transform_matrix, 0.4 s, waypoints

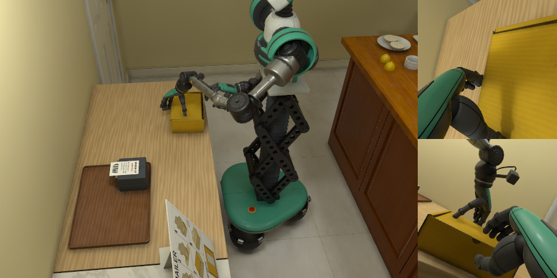R 312 17 968, 74 17 -65, 67 -3 75, 39, tips 15 20 124, 21 74 125, 4 74 125, -13 75 122, -27 77 109. L 483 57 955, 2 24 -97, -68 72 17, 96, tips 15 12 123, 20 -103 125, 4 -107 125, -13 -107 122, -28 -105 102. Base. Camera 474 1592 2126, -7 -75 -66, -100 9 0
right matrix: -0.110 0.666 0.738 0.312 0.984 -0.031 0.174 0.017 0.139 0.746 -0.652 0.968; gripper: 0.039; thumb: 0.015 0.020 0.124; index: 0.021 0.074 0.125; middle: 0.004 0.074 0.125; ring: -0.013 0.075 0.122; little: -0.027 0.077 0.109
left matrix: -0.735 -0.678 0.017 0.483 -0.655 0.716 0.242 0.057 -0.176 0.167 -0.970 0.955; gripper: 0.096; thumb: 0.015 0.012 0.123; index: 0.020 -0.103 0.125; middle: 0.004 -0.107 0.125; ring: -0.013 -0.107 0.122; little: -0.028 -0.105 0.102
base: 0.000 0.000 0.000

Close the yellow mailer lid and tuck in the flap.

right matrix: -0.117 0.655 0.746 0.313 0.984 -0.023 0.174 0.016 0.131 0.755 -0.642 0.968; middle: 0.004 0.074 0.126; little: -0.027 0.075 0.109
left matrix: -0.735 -0.678 0.014 0.483 -0.655 0.716 0.240 0.056 -0.172 0.168 -0.971 0.952; gripper: 0.084; thumb: 0.018 0.007 0.124; index: 0.021 -0.092 0.127; little: -0.028 -0.104 0.103
base: 0.000 0.000 0.001
